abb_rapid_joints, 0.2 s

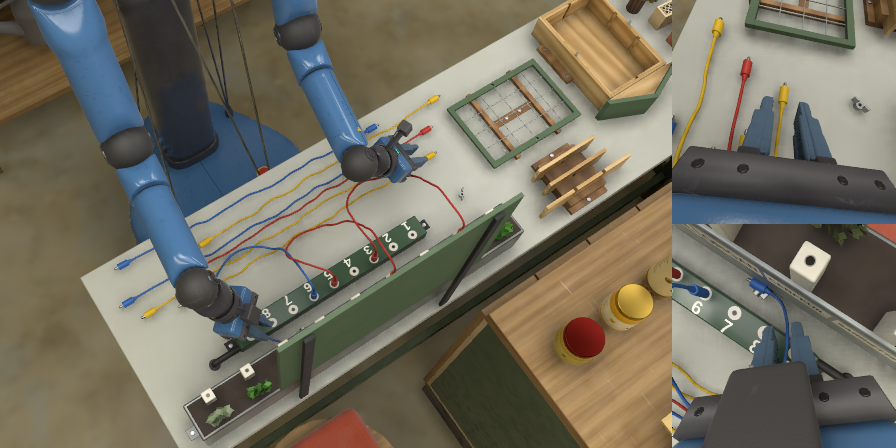R joints 6 20 76 23 -76 -50, 642 -185 81, 37 35 -86, 68 -73 -1, 18. L joints -9 9 79 -49 -96 -83, 485 319 57, 0 76 -64, 100 0 0, 26. Torso joints 757. Base. Camera 997 -348 1620, -28 25 -93, 56 83 6
T_ROB_R: MoveAbsJ [5.7,20.4,76.0,23.4,-76.3,-49.9], vmax, fine, tool0;
T_ROB_R: g_MoveTo 18.1;
T_ROB_L: MoveAbsJ [-9.4,9.0,79.0,-49.4,-95.8,-82.5], vmax, fine, tool0;
T_ROB_L: g_MoveTo 25.6;
Set_torso [756.8];
Set_base [0.0,0.0,0.0];

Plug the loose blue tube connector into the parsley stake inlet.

T_ROB_R: MoveAbsJ [5.7,20.0,76.0,23.9,-74.8,-49.8], vmax, fine, tool0;
Set_base [0.0,0.1,0.0];
